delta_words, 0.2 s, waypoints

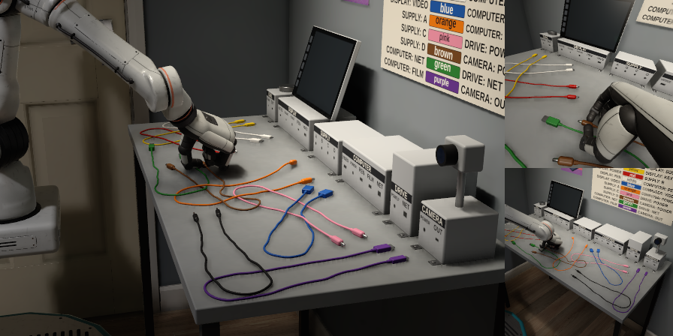R -122 529 1636, -17 91 37, 92 2 39, 0, tips 24 51 154, 26 79 157, 9 61 96, -14 57 86, -30 58 78. Base. Camera 1327, 0 31 95, 100 1 0

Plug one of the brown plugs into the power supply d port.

R right 1 tipaway 0t503521489i504480488m500500496r500501496l500501497 B500500500
